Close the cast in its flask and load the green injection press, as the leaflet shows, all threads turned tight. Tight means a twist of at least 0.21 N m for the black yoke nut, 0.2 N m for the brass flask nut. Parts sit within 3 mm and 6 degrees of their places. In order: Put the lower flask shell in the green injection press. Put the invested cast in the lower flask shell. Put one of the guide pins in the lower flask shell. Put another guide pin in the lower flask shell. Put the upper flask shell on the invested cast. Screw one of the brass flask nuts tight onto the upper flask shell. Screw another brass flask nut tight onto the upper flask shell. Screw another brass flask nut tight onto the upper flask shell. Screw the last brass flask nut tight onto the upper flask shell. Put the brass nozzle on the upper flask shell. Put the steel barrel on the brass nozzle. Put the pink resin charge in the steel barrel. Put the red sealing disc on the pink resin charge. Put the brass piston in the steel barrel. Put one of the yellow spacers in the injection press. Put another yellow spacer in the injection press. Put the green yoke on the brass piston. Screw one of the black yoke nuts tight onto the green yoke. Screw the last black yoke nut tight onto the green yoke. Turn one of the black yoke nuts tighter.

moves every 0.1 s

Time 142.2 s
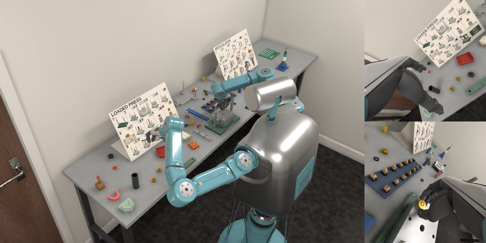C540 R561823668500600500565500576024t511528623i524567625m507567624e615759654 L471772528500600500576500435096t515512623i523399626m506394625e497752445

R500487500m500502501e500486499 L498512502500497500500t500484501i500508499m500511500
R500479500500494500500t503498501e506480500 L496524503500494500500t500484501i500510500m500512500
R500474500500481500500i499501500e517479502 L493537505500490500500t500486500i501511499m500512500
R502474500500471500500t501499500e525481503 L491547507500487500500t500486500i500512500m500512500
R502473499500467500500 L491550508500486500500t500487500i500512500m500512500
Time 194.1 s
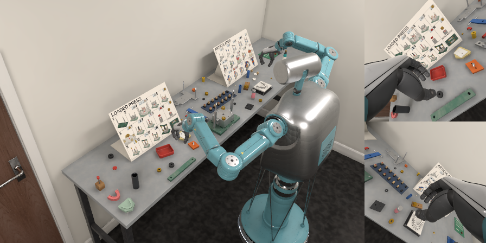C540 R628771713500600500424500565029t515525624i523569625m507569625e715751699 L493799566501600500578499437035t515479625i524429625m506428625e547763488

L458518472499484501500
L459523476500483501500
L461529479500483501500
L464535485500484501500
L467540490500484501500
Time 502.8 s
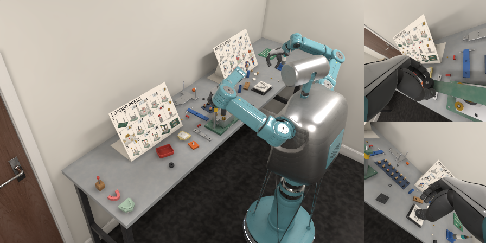C540 R638772708500600500424500566028t515525624i523569625m507568626e724753694 L546793639501600500598499519033t515477624i524429625m506429625e549734575

L501499500500465501500i500501500m500501500
L501501500500488500500t501485497i499506499m500507498
L499500500500518500500t500498500i500503500m500501500e494494488
L500500499500541500500t500491497i499504499m500505498
L500500499500553500500t501484495i499507498m500508497
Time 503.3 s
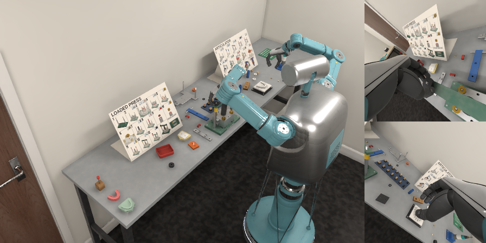C540 R638771708500600500424500565028t515525624i523569625m507568626e724753694 L547793639500600500598500521025t516472624i524432625m506431625e550731576

L500500499500555500500e477498456
L499500499500555500500i499507499m500508498
L499500499500555500500e479508453
L499500499500556499500
L499500499500555499500t500486496
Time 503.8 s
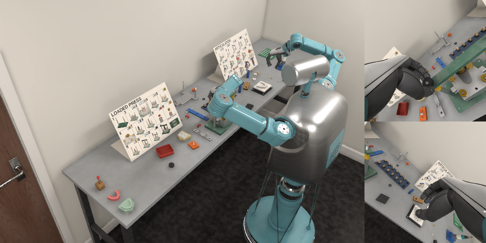C540 R638771708500600500424500565028t515525624i523569625m507568626e724753694 L547793639500600499571499430023t516471624i523433625m506432625e539734553

L499500500501552500500t499488497i500505499m500507498e488518467
L499500500501548500500t499489497i500504499m500506498
L498500500500546499500t499490498i500503499m500505499
L498500501500546499500t499492498i500502499m500504499e492530498
L499500501501541500500t499495499i500501500m500503500e493535506
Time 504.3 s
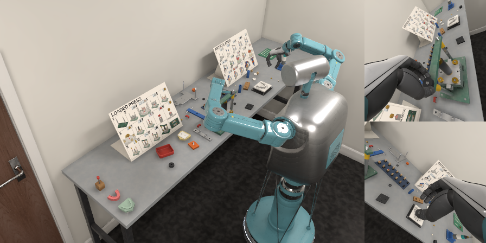C540 R638771708500600500424500565028t515525624i523569625m507568626e723753694 L546793638500600499491499400024t516472624i524433625m507433625e534745544

L499500501501527500500t500498499m500500499
L499500501500512500500t500500499i500499500m500499500
Lt499500500i500498500m500498500
Lt499501500i500497500m500497500
Lt499501500
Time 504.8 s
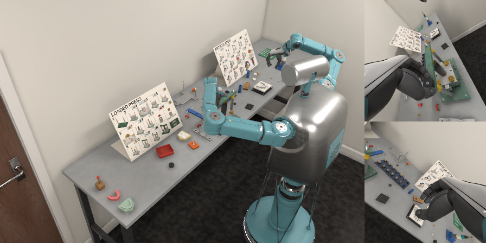C540 R638772708500600500424500565028t515525624i523569625m507568626e724753694 L546793639500600500467500406030t516475624i524430625m507430625e533752546

Lm500499500
hold
L500500500500501500500t499502500i500498500m500498500
hold
Lt500502500
Lt500502500i500499500
L500494500t500502500i500499500
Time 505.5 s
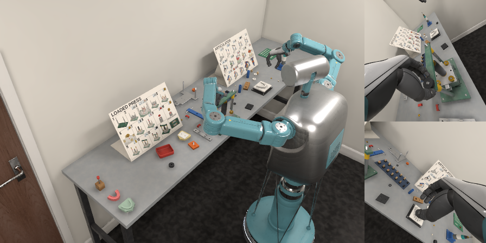C540 R638772708500600500424500566028t515525624i523569625m507568626e724753694 L546793639500600500466500406035t516477624i524428625m507427625e533752546

L500484500500499500500t500502500i500499500m500499500
L492479490500493500500t500504500i500497500m500497500
L481479477500485500500
L471488466500479500500
L467499460500477500500t500499500i500501500m500501500e501496456
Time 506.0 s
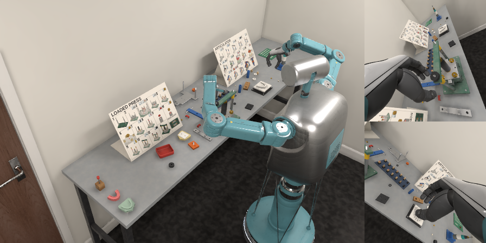C540 R638772708500600500424500565028t515525624i523569625m507568626e724753694 L539784631500600500485500401042t515482624i524425625m507425625e533748536

L465507459500476500500t500497500
L465510459500476500500t500499500i500501500m500500501
L465513459499477500500t500497500i500501500m500501500
L465516459499477500500t500501500
L465517459500476500500t500501500
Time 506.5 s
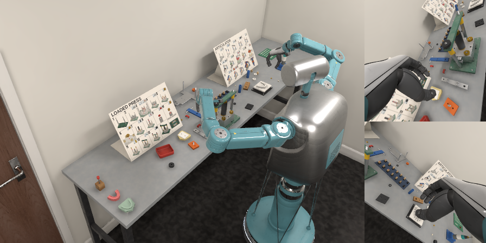C540 R638771708500600500424500565028t515525624i523569625m507568626e723753694 L521790609500600500527500404038t516479624i524427625m507426625e537752515

L466517460500476500500t500503500i500498500m500499500e510507469
L466519460499476500500m500498500
L466520461499476500500
L467523461500476500500
L467523462500476501500
